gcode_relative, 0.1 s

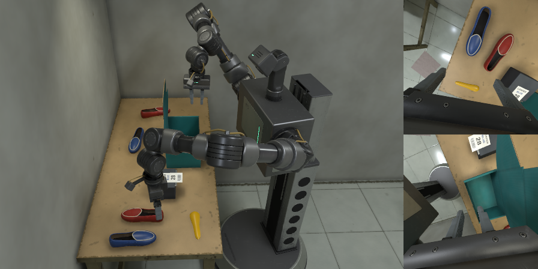R 331 -171 344, 0 0 -100, 95 -33 0, 32. L 588 238 191, 0 0 -100, 0 -100 0, 110. Base. Camera 655 1101 1158, -21 -77 -61, -97 26 1

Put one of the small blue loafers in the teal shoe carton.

M100 (base) 17.4 0.0 0.3
